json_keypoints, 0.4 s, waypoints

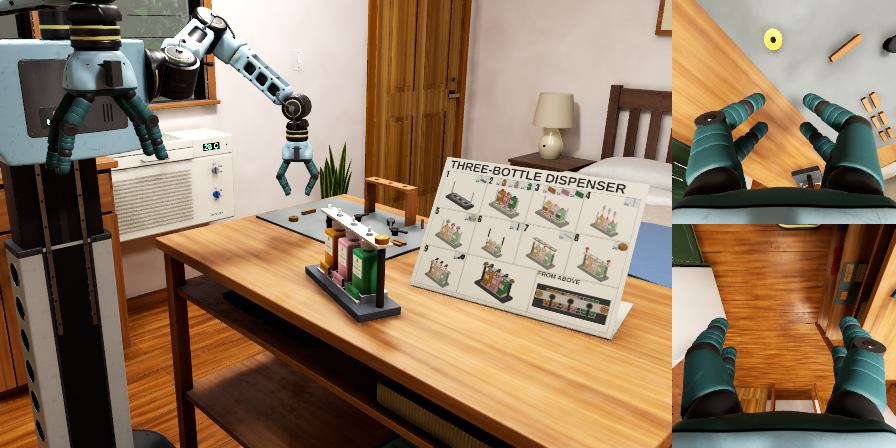R 554 -125 383, 0 0 -100, 0 100 0, 112, tips 19 -66 131, 19 66 131, -19 66 131, -19 -66 131. L 76 578 122, 1 -1 -100, 66 75 0, 38, tips 19 27 131, 19 -27 131, -19 -27 131, -19 27 132. Base. Camera 1353 -445 548, -70 64 -31, 67 74 1
{"right": {"points": [554.4, -125.1, 502.7, 554.3, -191.0, 382.8, 554.5, -59.3, 382.7], "thumb": [18.6, -65.9, 131.1], "index": [18.6, 65.7, 131.2], "middle": [-18.6, 65.7, 131.2], "ring": [-18.6, -65.7, 131.2]}, "left": {"points": [74.5, 579.0, 242.0, 95.2, 599.9, 122.1, 56.9, 556.2, 121.9], "thumb": [18.7, 27.2, 130.6], "index": [18.6, -27.2, 131.3], "middle": [-18.6, -26.7, 131.2], "ring": [-18.6, 26.8, 131.5]}, "base": [0.0, 0.0, 0.000]}

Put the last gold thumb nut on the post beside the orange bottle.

{"right": {"points": [555.1, -125.0, 502.5, 555.0, -191.0, 382.6, 555.2, -59.3, 382.4]}, "left": {"points": [23.5, 599.6, 182.3, 44.5, 620.7, 62.4, 3.1, 579.6, 62.1], "thumb": [18.9, 27.7, 130.6], "index": [18.6, -28.1, 131.3], "middle": [-18.6, -26.5, 131.0]}, "base": [0.0, -0.1, 0.000]}
